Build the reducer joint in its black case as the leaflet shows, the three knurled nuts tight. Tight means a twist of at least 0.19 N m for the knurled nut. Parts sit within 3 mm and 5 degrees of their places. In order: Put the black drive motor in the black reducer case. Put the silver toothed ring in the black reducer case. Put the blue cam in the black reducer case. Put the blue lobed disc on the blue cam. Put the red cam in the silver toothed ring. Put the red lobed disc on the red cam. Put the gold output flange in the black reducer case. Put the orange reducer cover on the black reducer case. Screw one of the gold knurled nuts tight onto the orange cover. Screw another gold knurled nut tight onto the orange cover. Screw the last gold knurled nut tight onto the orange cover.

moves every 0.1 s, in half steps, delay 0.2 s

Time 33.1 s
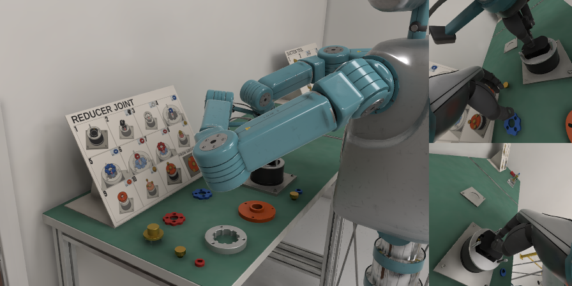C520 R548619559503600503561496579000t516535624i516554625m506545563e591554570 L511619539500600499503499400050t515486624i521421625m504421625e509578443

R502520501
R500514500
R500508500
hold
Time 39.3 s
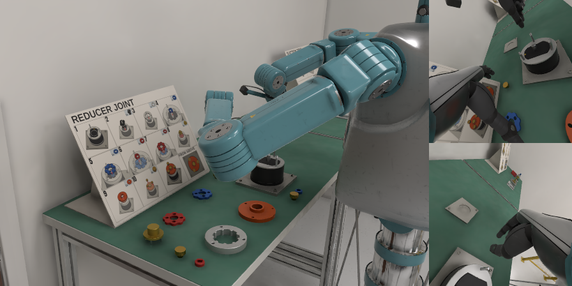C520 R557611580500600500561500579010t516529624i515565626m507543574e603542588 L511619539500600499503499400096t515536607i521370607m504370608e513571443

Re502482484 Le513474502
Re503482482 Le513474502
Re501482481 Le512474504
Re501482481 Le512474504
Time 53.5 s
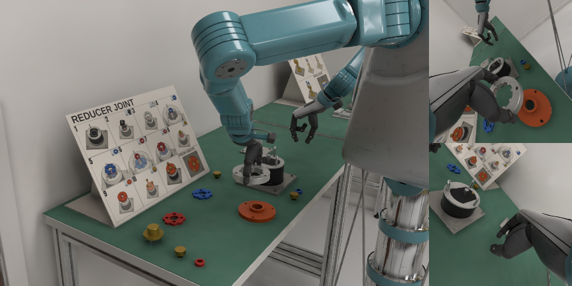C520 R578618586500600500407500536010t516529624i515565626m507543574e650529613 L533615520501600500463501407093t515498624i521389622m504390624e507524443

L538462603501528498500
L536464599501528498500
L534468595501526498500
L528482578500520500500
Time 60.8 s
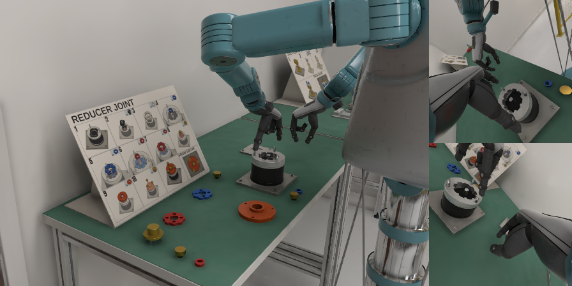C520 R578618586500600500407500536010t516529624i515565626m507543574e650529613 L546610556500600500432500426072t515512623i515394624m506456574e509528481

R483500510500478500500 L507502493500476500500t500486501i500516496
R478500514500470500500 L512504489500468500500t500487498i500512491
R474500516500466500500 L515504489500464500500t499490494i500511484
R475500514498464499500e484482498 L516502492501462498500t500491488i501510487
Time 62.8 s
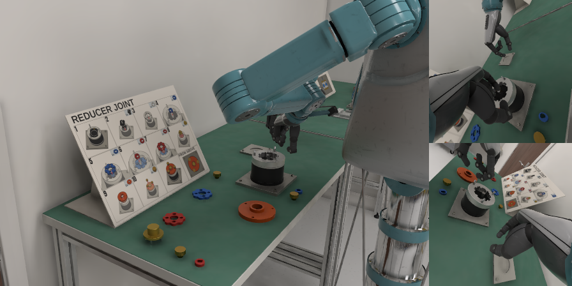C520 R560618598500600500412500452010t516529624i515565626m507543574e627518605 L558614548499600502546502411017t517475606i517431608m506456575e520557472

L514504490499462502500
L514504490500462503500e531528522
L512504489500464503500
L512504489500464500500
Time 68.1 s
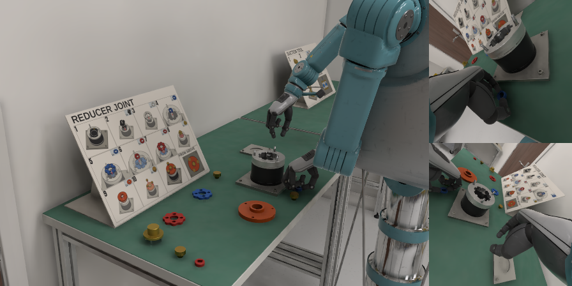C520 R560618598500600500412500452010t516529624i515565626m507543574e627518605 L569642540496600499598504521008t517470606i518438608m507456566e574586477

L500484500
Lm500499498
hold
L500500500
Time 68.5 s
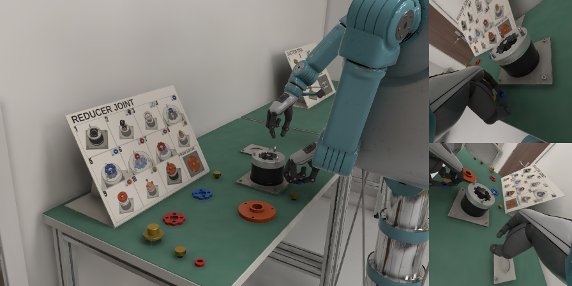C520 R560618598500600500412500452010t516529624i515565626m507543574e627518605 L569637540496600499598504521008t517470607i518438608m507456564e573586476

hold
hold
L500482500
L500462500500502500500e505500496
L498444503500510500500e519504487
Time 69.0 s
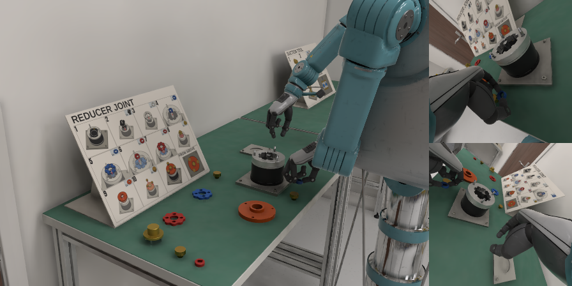C520 R560618598500600500412500452010t516529624i515565626m507543574e627518605 L569636540496600499598504521008t517470607i518438608m507455562e573586476

L498438503500520500500e524506480
L495448504500530500500e502504480
L492462504500536500500
L491474506500540500500
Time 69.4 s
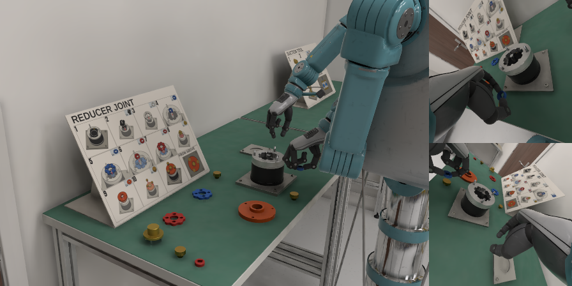C520 R560618598500600500412500452010t516529624i515565626m507543574e627518605 L568624541497600500600503508008t517470607i518438608m507455562e576586473

L493480507499540502500
L494486508500538500500
L493488507500538500500
L491492506500538500500
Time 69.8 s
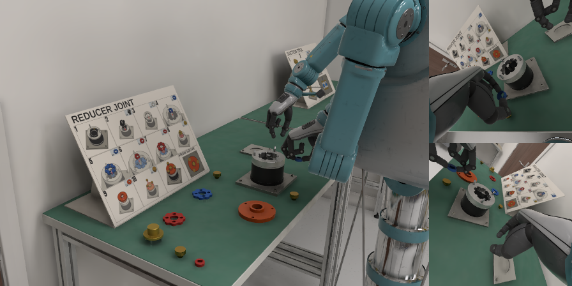C520 R560618598500600500412500452010t516529624i515565626m507543574e627518605 L567619542496600501598504479008t517470607i518438608m507455562e568586469

L493494507500538500500
L493494507500538500500e454490482
L493496507500540500500
L491498506501540498500
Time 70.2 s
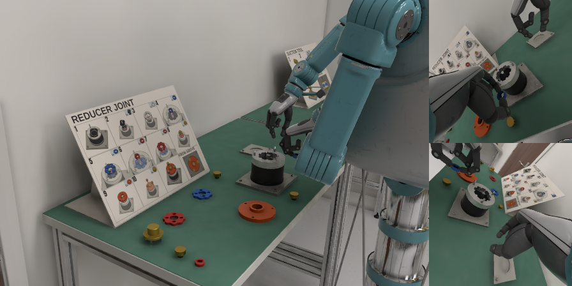C520 R560618598500600500412500452010t516529624i515565626m507543574e627518605 L565618544496600502588504453008t517470607i518438608m507455562e559585465

L493496507501538498500
L493496507500538500500
L493496507500538500500
L493496507498538499500
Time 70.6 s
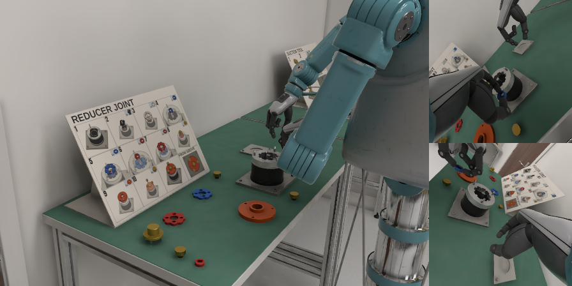C520 R560618598500600500412500452010t516529624i515565626m507543574e627518605 L563617545497600503571504429008t517470607i518438608m507455562e550582461

L491496506500538497500
L491498506501538498500e450474487
L493496507500540500500
L493496507500540500500
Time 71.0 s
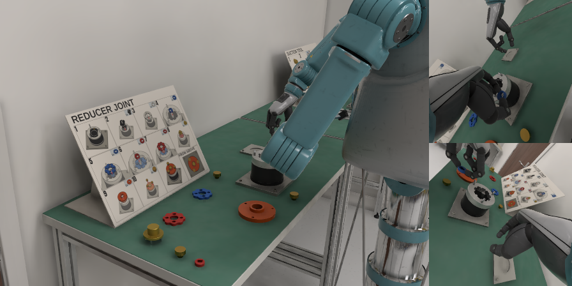C520 R560618598500600500412500452010t516529624i515565626m507543574e627518605 L562616547498600503548503412008t517470607i518438608m507455562e541577458

L493496507501538498500
L491498506501538498500
L491498506500538500500
L493496507498538499500t501496497i501505498
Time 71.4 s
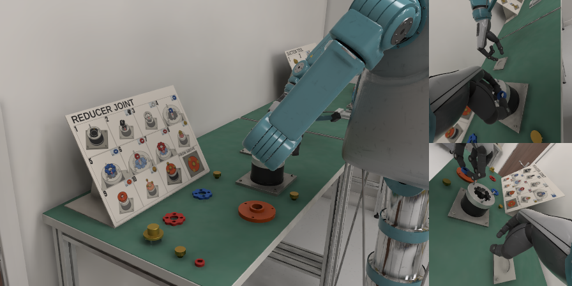C520 R560618598500600500412500452010t516529624i515565626m507543574e627518605 L560615548499600504518504402008t517470607i518438608m507455562e532571457

L493496507498538499500
L491496506500540500500
L493496507501540498500
L490496507501538498500
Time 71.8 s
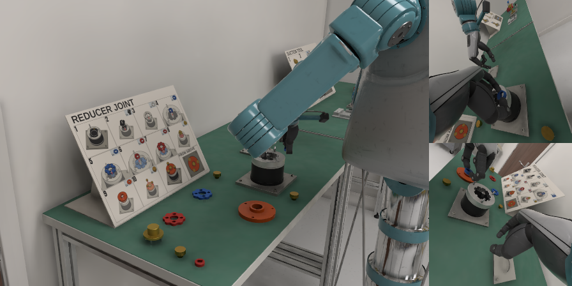C520 R560618598500600500412500452010t516529624i515565626m507543574e627518605 L558615550500600503489503401008t518469606i518437608m507455562e525565458

L491498509500538500500
L493498507498538499500
L493496507498538499500
L493496507500540500500
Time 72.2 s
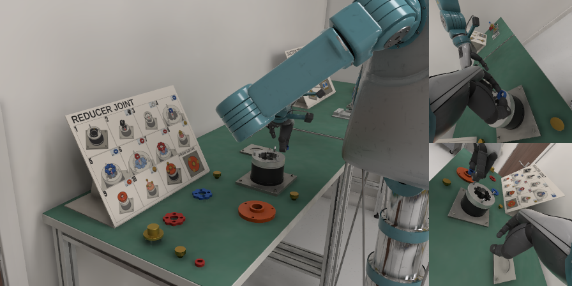C520 R560618598500600500412500452010t516529624i515565626m507543574e627518605 L557614551501600503465503406008t518469606i518437608m507455562e519558462

L493496507500540500500
L493496507500540500500
L493496507500538500500
L494496505498538499500
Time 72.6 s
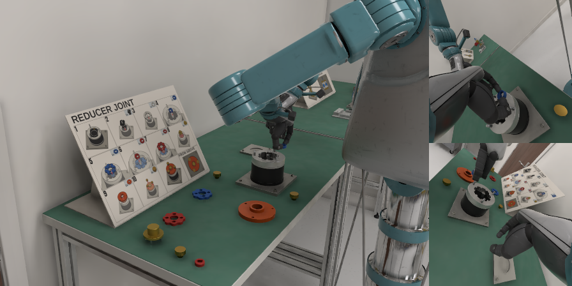C520 R560618598500600500412500452010t516529624i515565626m507543574e627518605 L555613553501600503440503420008t518469606i518437608m507455562e516552467

L494496505498540499500
L493496507500540500500
L493496507500540500500
L491496509500538500500
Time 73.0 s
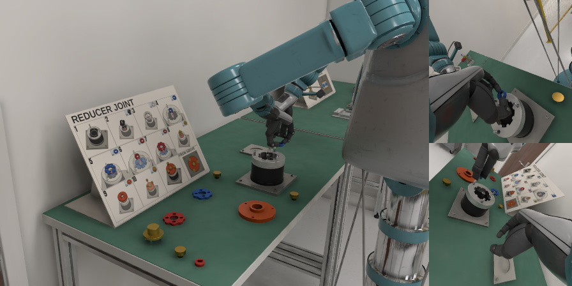C520 R560618598500600500412500452010t516529624i515565626m507543574e627518605 L554613554503600502420503441008t518469606i518437608m507455562e516550473

L493498507500538500500
L493498507500540500500e509490543
L493496507499540502500
L493496507499538502500
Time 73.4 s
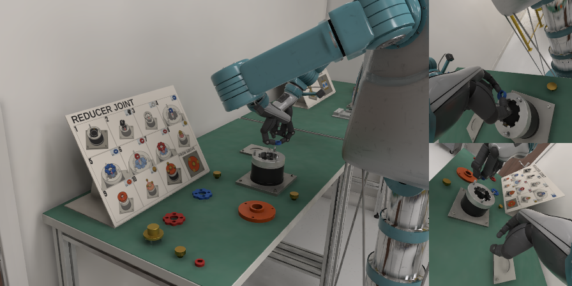C520 R560618598500600500412500452010t516529624i515565626m507543574e627518605 L552612556503600501405503469008t518469606i518437608m507455562e518549481

L493498507500538500500
L491498509500538500500
L491498509499540502500
L494502508499540502500
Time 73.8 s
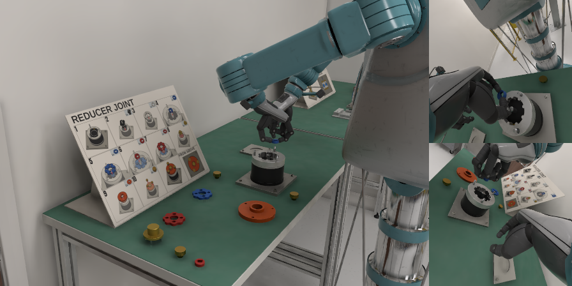C520 R560618598500600500412500452010t516529624i515565626m507543574e627518605 L551611557503600500400503494008t518469606i518437608m507455562e521548491

L494506508500538500500
L493510507500538500500
L492516504499538502500
L494524505499532502500
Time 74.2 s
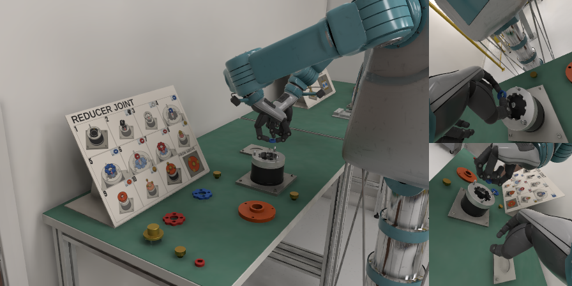C520 R560618598500600500412500452010t516529624i515565626m507543574e627518605 L549612558503600499403503522008t518469606i518437608m507455562e527547501

L497530505499524502500
L498534503
L499532502502504501500
L500522500502502501500
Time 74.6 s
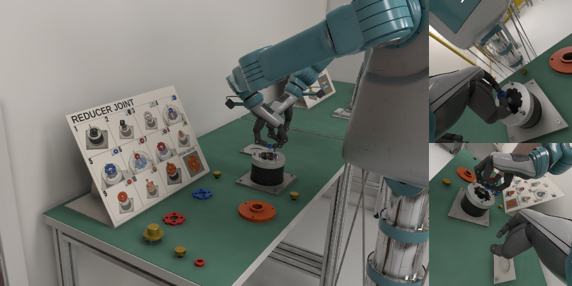C520 R560618598500600500412500452010t516529624i515565626m507543574e627518605 L548618559503600498408503539008t518469606i518437608m507455562e534547509

L500510500
hold
hold
hold
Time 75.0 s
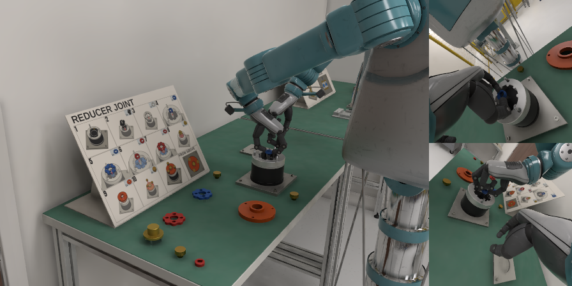C520 R560618598500600500412500452010t516529624i515565626m507543574e627518605 L548621559502600499409503540008t518469606i518437608m507455562e536548510

hold
hold
Lt499496498i501506498
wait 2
L500500503
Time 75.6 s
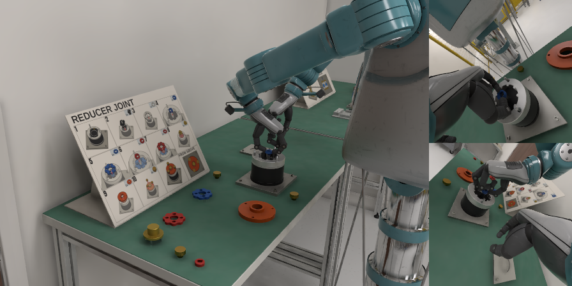C520 R560618598500600500412500452010t516529624i515565626m507543574e627518605 L548621559502600499408502540008t518469606i518437608m507455562e536548510

L502502504
L502500504
hold
hold
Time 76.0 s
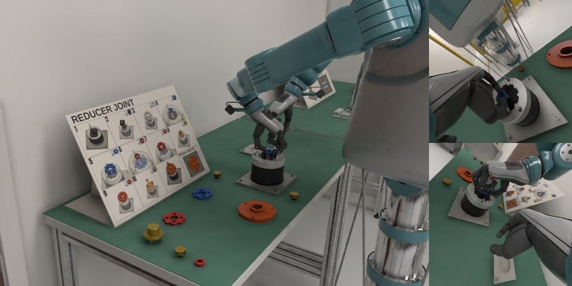C520 R560618598500600500412500452010t516529624i515565626m507543574e627518605 L548621560502600499408502540008t518469606i518437608m507455562e537548510

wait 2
L500504500500498497500
L498508499
L500510500500500497500
L500508500
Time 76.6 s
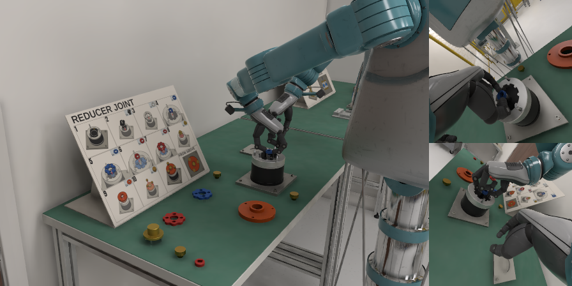C520 R560618598500600500412500452010t516529624i515565626m507543574e627518605 L548622560503600498408504540008t518469606i518437608m507455562e538548511

hold
L500502500
hold
hold
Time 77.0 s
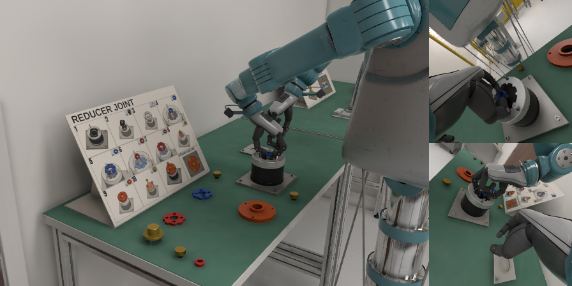C520 R560618598500600500412500452010t516529624i515565626m507543574e627518605 L548623560504600498408504540008t518469606i518437608m507455562e539548512

hold
L500502500
L500504500t500498499i501505498
L500504500t500499499i500502499
Lt500501500i500499500
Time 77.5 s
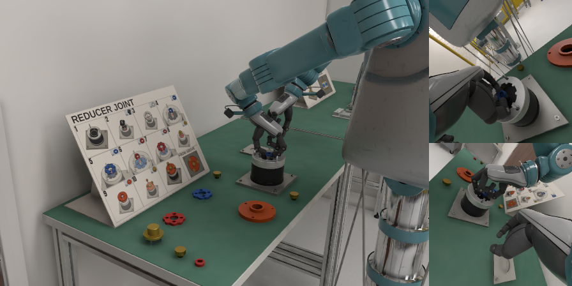C520 R560618598500600500412500452010t516529624i515565626m507543574e627518605 L548624560504600498408504540008t518469606i518437608m507455562e540549512

Lt500502500
Lt500502500i500498500
Lt500503500i500498499
Li500497500
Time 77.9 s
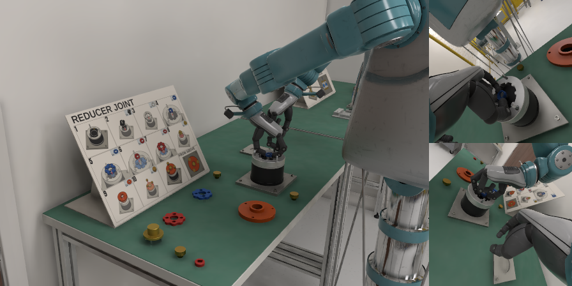C520 R560618598500600500412500452010t516529624i515565626m507543574e627518605 L548624560504600498408504540011t518471606i518435609m507455562e540549512

Lm500501504
Li499499500m500501506
Lm500500507
L500498500m500500506
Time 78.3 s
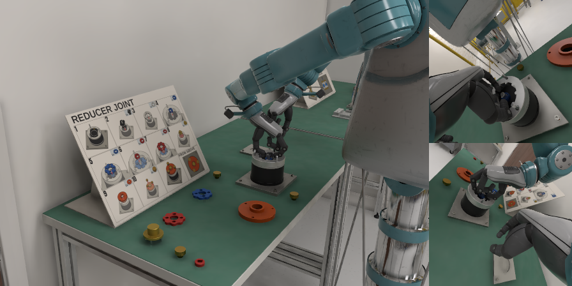C520 R560618598500600500412500452010t516529624i515565626m507543574e627518605 L548624560504600498408504540014t518473606i518433608m507456566e540549512

L500490500m499500505
L499480502m499501504
L499464502500500503500
L500454500502500504500m500500501e456480476
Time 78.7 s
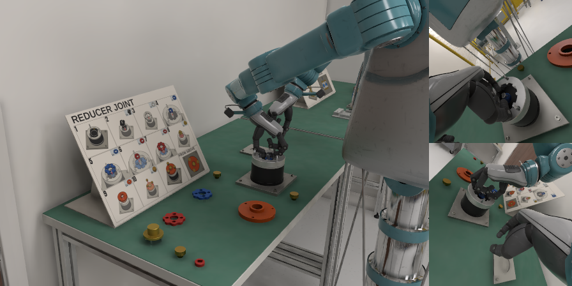C520 R560618598500600500412500452010t516529624i515565626m507543574e627518605 L548621560504600498408504540014t518473606i517433608m506457573e538548511

L501450498502500504500e457476474
L502456497502500504500
L501472498500500503500
L500488500
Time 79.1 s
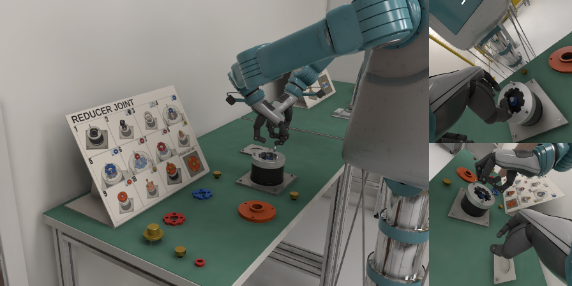C520 R560618598500600500412500452010t516529624i515565626m507543574e627518605 L548612560500600500408500540014t518473606i517433608m506457574e530544507

hold
hold
hold
L495502497500494500500t499506500i499495499
L487504494500486500500t498510501i499489500
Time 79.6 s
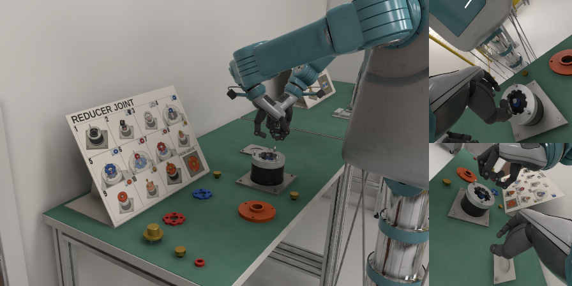C520 R560618598500600500412500452010t516529624i515565626m507543574e627518605 L548610560500600500408500540014t518473606i517433608m506457574e529543506

L479506488500476500500t498511502i498489502
L473508486500468500500t499508502
L470508484501464498500
L470508484501462498500
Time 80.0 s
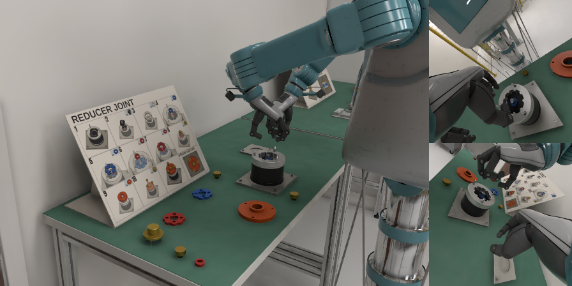C520 R560618598500600500412500452010t516529624i515565626m507543574e627518605 L544612558500600500403500525031t516485608i515421610m506457574e525545501

L468508483500462500500
L468508483500462500500
L470508484500462500500
L470508484500462500500
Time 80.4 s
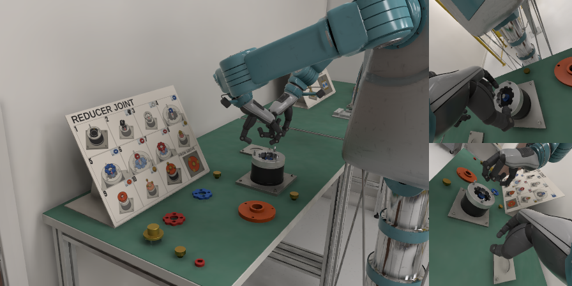C520 R560618598500600500412500452010t516529624i515565626m507543574e627518605 L539613555500600500400500500033t516487609i515421610m506457574e520547490

L470510484501462498500e482500453
L468510483501464498500
L468508483500464500500
L470508484500462500500
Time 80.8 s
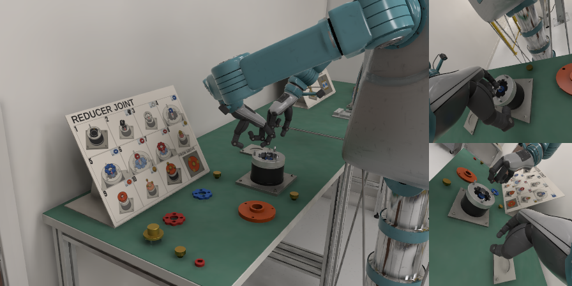C520 R560618598500600500412500452010t516529624i515565626m507543574e627518605 L531615551501600500405501470033t516487609i515420610m506457574e516547480

L470508484501462498500
L470508484501464498500
L469508481500464500500
L471510482500462500500
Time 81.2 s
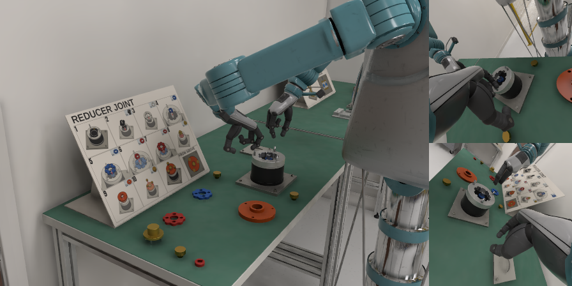C520 R560618598500600500412500452010t516529624i515565626m507543574e627518605 L526617548501600500415501447033t516487609i515420610m506457574e514548470

L470510484500462500500
L470508484502462501500
L470508484502462501500e493490461
L470508484503464500500
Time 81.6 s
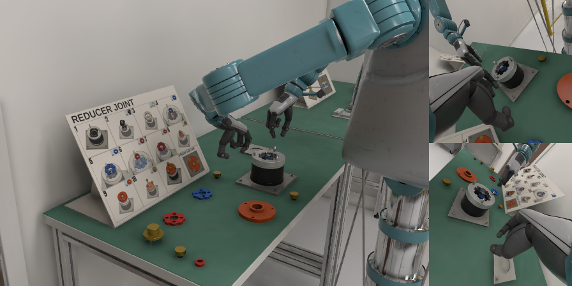C520 R560618598500600500412500452010t516529624i515565626m507543574e627518605 L518619544501600501435501424033t516487609i515420610m506457574e513548461

L470508484501464498500
L468508483500462500500
L470508484500462500500
L470508484500464500500
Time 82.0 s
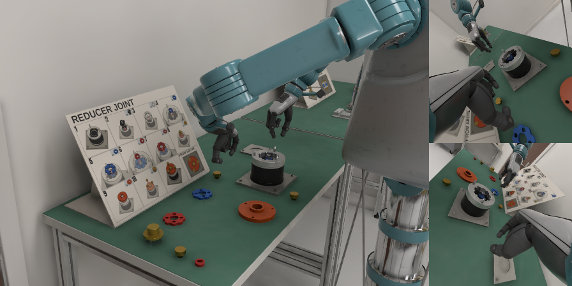C520 R560618598500600500412500452010t516529624i515565626m507543574e627518605 L512620540501600502459502409033t516487609i515420610m506457574e512546454

L471510482500464500500
L469512481502462501500
L470514484502462501500
L470516484500462500500
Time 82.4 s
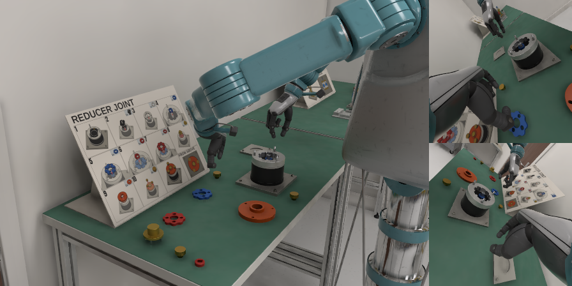C520 R560618598500600500412500452010t516529624i515565626m507543574e627518605 L506622537500600502481502402033t516487609i515420610m506457574e512545449

L470522484500462500500
L470528484502464501500
L476538485500468500500
L481544489500476500500
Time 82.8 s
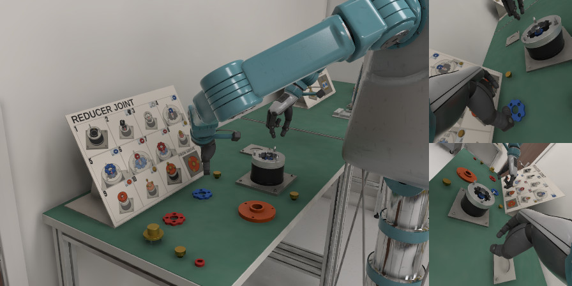C520 R560618598500600500412500452010t516529624i515565626m507543574e627518605 L500626534500600502509502400033t516487609i515420610m506457574e513547446

L489544495500486500500
L494538498e507516515
L500526500e504510512
L499510502e501502506
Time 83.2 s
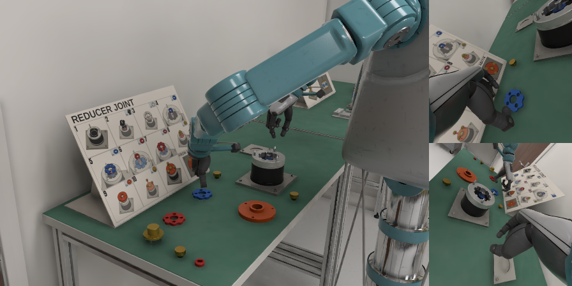C520 R560618598500600500412500452010t516529624i515565626m507543574e627518605 L496636532500600502524502403033t516487609i515420610m506457574e516551447

hold
L500500500
hold
hold
